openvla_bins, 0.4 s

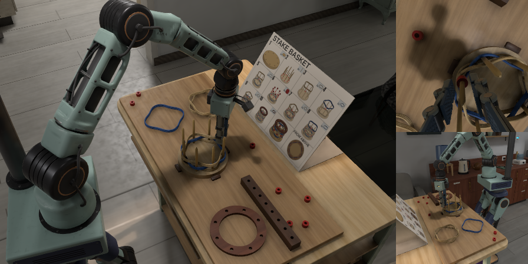R 77 9 1332, -2 71 71, -36 66 -66, 28. Base. Camera 1874, 0 -71 -70

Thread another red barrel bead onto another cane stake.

142 89 93 128 128 128 62 128 128 128
